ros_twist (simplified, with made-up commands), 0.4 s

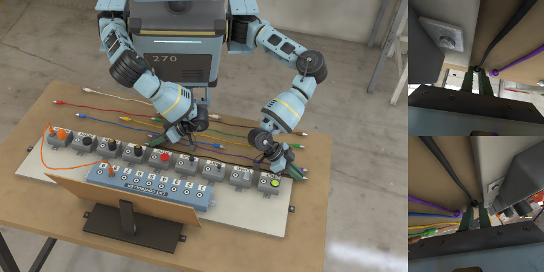R 391 -88 20, -3 -80 -61, 92 -26 30, 13. L 548 434 17, 22 73 -65, -96 28 0, 13. Base. Camera 1569 14 1234, -71 5 -71, 3 100 4

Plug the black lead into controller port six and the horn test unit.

right_twist: {linear: {x: -0.009, y: 0.002, z: 0.003}, angular: {x: 0.04, y: 0.15, z: 0.00}}
right_gripper: {position: 0.000}
left_twist: {linear: {x: 0.000, y: 0.000, z: 0.000}, angular: {x: 0.00, y: 0.00, z: 0.00}}
left_gripper: {position: 0.000}
cmd_vel: {linear: {x: 0.000, y: 0.000}, angular: {z: 0.000}}
